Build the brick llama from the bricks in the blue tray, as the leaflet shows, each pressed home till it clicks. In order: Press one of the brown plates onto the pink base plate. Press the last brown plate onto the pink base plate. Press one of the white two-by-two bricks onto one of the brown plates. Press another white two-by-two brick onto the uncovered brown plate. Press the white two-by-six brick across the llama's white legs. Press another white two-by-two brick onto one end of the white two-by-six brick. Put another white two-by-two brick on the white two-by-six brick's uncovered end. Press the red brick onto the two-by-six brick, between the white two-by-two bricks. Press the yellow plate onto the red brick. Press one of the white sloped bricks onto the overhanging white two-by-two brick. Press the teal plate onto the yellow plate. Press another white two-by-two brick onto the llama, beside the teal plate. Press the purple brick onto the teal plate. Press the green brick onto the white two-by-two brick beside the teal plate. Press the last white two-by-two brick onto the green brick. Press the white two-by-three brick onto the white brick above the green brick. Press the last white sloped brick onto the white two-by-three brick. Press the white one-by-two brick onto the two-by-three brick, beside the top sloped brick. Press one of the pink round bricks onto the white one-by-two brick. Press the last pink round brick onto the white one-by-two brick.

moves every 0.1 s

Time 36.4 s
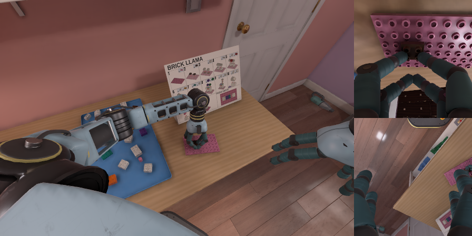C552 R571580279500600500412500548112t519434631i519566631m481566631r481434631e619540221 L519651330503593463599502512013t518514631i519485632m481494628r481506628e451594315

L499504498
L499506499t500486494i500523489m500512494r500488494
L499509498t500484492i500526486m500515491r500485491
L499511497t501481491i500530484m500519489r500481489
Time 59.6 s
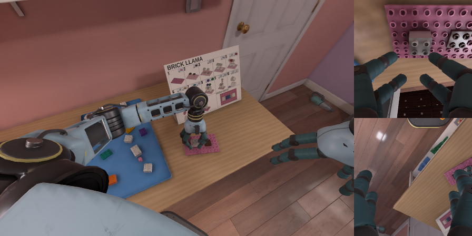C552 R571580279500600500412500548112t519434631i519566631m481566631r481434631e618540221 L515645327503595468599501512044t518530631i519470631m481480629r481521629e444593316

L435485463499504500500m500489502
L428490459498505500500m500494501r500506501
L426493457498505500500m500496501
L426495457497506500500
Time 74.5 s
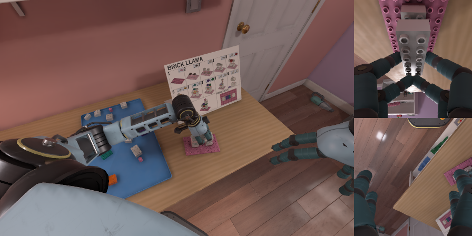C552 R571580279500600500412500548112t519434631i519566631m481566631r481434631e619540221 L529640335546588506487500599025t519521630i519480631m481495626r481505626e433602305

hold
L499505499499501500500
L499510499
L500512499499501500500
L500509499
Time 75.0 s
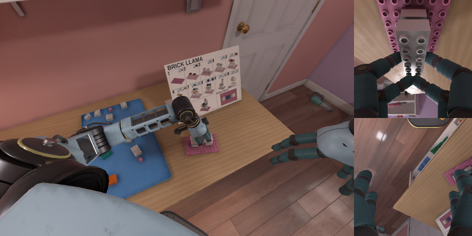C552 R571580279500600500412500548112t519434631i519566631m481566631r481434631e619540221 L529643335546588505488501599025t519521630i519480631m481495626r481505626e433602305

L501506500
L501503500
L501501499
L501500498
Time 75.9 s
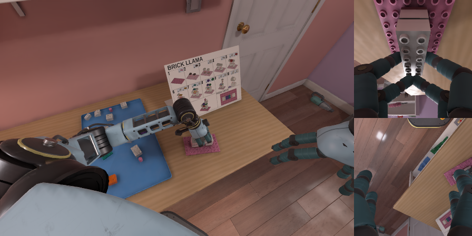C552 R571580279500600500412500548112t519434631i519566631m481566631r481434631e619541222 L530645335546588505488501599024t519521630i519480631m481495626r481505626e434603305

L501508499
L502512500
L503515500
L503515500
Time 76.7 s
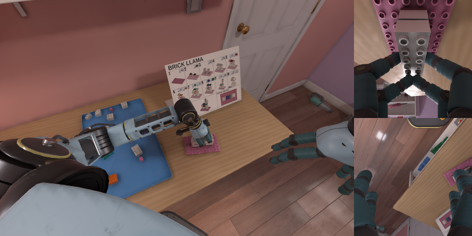C552 R571580279500600500412500548112t519434631i519566631m481566631r481434631e620541223 L531646337546589505488501599024t519520629i519480630m481495626r481505626e436603306

hold
hold
L501506499
L499499499
L499496499
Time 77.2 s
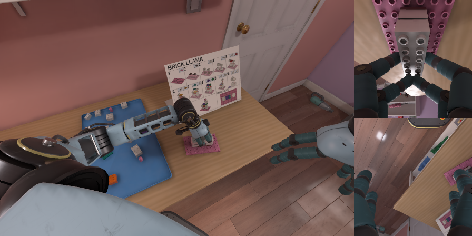C552 R571580279500600500412500548112t519434631i519566631m481566631r481434631e619541222 L530645336546589504488501599024t519520629i519479630m481495626r481505626e435603305

L499495499
L498495498
L496495498
L497498498
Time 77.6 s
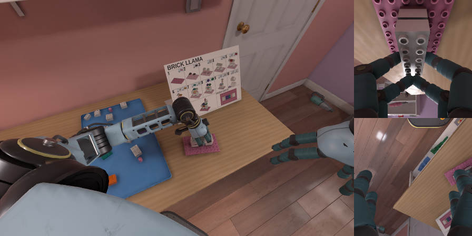C552 R571580279500600500412500548112t519434631i519566631m481566631r481434631e619540221 L530644335547588504489501599025t519520629i519479630m481495626r481505626e433602305

L499501499
L501502500
L502502501
L501501500
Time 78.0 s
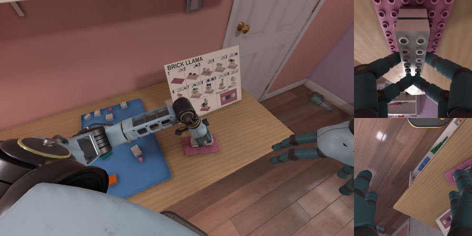C552 R571580279500600500412500548112t519434631i519566631m481566631r481434631e619540221 L530645335547588504489502599025t519520629i519479630m481495626r481505626e433603304

L501500498
L500500498
L500500500
L500501500
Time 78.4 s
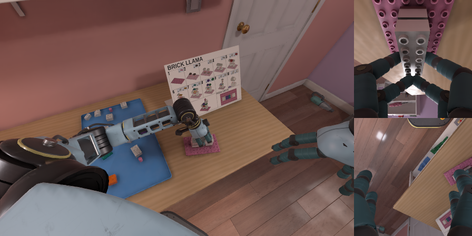C552 R571580279500600500412500548112t519434631i519566631m481566631r481434631e619540221 L530645335547588504489502599025t519520629i519479630m481495626r481505626e434603305

L501501499
L501503498
L501507499
L501511500
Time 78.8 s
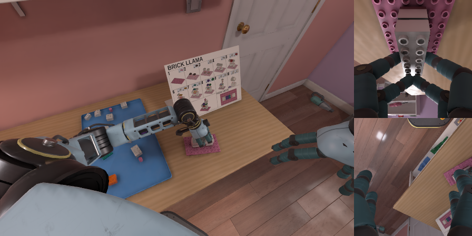C552 R571580279500600500412500548112t519434631i519566631m481566631r481434631e619541222 L531646336547588504489501599024t519520629i519479630m481495626r481505626e435603305

L502514500
L503514500
hold
hold
hold
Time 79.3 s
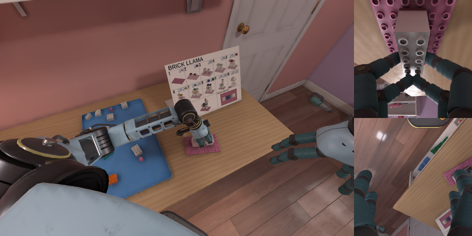C552 R571580279500600500412500548112t519434631i519566631m481566631r481434631e620541223 L532647337547588504489501599024t519520629i519479630m481495626r481505626e436603306

L500505499t500487496i500522492m500512494r500488494
L499500499t500500501i500501500m500499500r500499500
L499499499t500502500i500498500m500498500r500502500
L499498499t500504500i500496500m500496500r500504500
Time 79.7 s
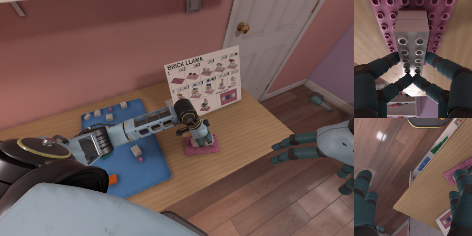C552 R571580279500600500412500548112t519434631i519566631m481566631r481434631e619541222 L531646336546589504489502599029t519522630i519476631m481492626r481507626e435603305

L497488498500499500500t500509500i500493500m500486502r500515502
L490477499500496501500t500510501i500492500m500483504r500518504
L469475502497486503500t500505501i500496500m500483504r500517504
L445482506495475506500m500488503r500512503
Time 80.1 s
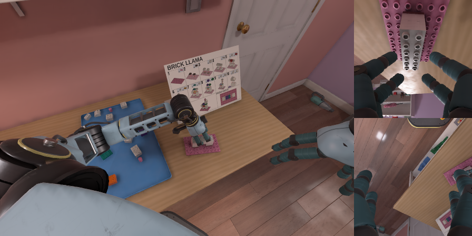C552 R571580279500600500412500548112t519434631i519566631m481566631r481434631e619540221 L525640336544589507479503598044t519530630i519470631m481476630r481524630e431602305

L427492509493467508500
L418498509493463508500m500496501r500504501
L415501509494462508500e445479479
L414501508495461507500r500502500
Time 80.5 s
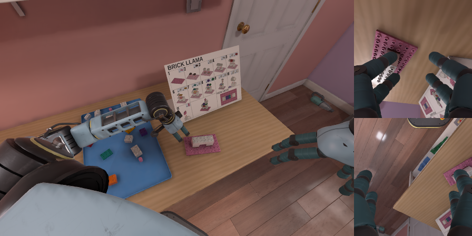C552 R571580279500600500412500548112t519434631i519566631m481566631r481434631e619541221 L498639340532593516440506580043t519530631i519470631m481472631r481528631e414596300

L413502508497461507500m500499500
L412502507498461506500
L412501507500461505500e451452472
L414500506502462504500e461465462
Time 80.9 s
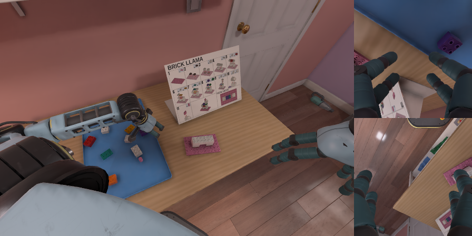C552 R571580279500600500412500548112t519434631i519566631m481566631r481434631e619541221 L472639342519595524414504550043t519530631i519470631m481471631r481530631e395582291

L417501505503463503500
L421503504504465503500
L437508502504472503500
L457513500503481503500
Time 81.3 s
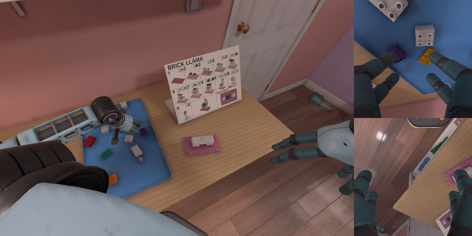C552 R571580279500600500412500548112t519434631i519566631m481566631r481434631e619540222 L444641345505594533401502511043t519530631i519470631m481471631r481530631e388580273

L477511500
hold
hold
L499501498
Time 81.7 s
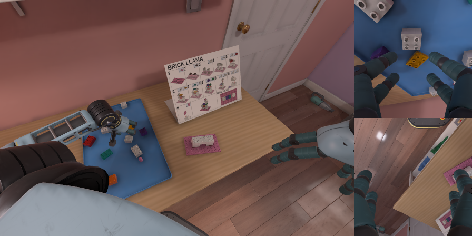C552 R571580279500600500412500548112t519434631i519566631m481566631r481434631e619540222 L440643345502594534400500505043t519530631i519470631m481471631r481530631e388581269

hold
hold
L501509499
L501517499500501500500e500500503
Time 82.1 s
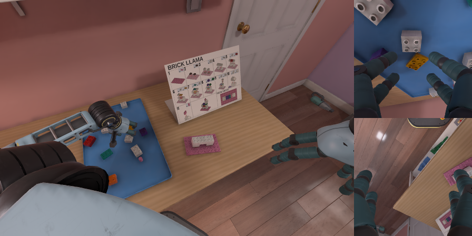C552 R571580279500600500412500548112t519434631i519566631m481566631r481434631e619540222 L440645344501594534400500505043t519530631i519470631m481471631r481530631e388582270

L501522499e501501504
L501521499
L501516499
L500511499t500495500i500505500m500506500r500494500
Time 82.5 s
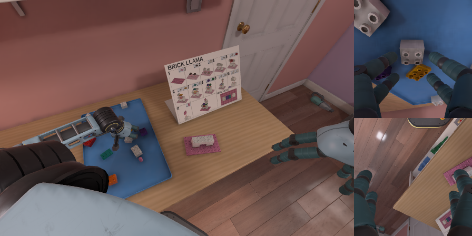C552 R571580279500600500412500548112t519434631i519566631m481566631r481434631e619540222 L441651345502594534400500506043t519530631i519470631m481471631r481530631e389583271

Lt500498500i500503500m500504499r500496499
Lt500489498i500517496m500517496r500483496
Lt500496500i500504500m500505500r500495500
Lt500497501i500504501m500503501r500497501
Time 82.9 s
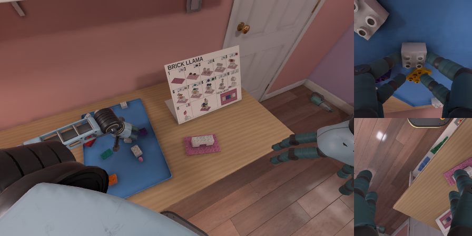C552 R571580279500600500412500548112t519434631i519566631m481566631r481434631e619541222 L441653344502594534400500506028t519523630i519479630m481481629r481519629e389583271

Lt500501501i500499501r500501501
Lt500490497i500516495m500515495r500486495
Lt500480492i500531486m500530486r500471486
L500498499t500474488i500538478m500536478r500465479
